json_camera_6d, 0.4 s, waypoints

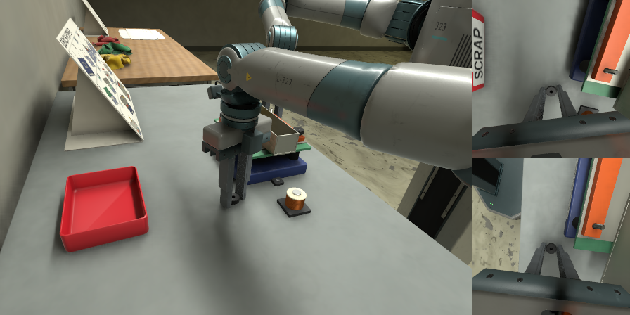R 104 -94 871, -7 86 51, -92 14 -36, 30. L -6 80 565, -7 86 51, 72 -31 62, 30. Base. Camera 1175, 7 -86 -51
{"right": {"position": [0.104, -0.094, 0.871], "rotation": [0.382, 0.497, -0.779, -0.921, 0.140, -0.363], "gripper": 0.030}, "left": {"position": [-0.006, 0.080, 0.565], "rotation": [-0.688, -0.411, 0.598, 0.723, -0.306, 0.620], "gripper": 0.030}, "base": [0.000, 0.000, 0.000]}

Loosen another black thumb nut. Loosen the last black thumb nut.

{"right": {"position": [0.105, -0.102, 0.867], "rotation": [0.350, 0.502, -0.791, -0.934, 0.123, -0.335], "gripper": 0.042}, "left": {"position": [-0.005, 0.072, 0.561], "rotation": [-0.682, -0.417, 0.600, 0.728, -0.308, 0.613], "gripper": 0.042}, "base": [0.000, 0.000, 0.000]}
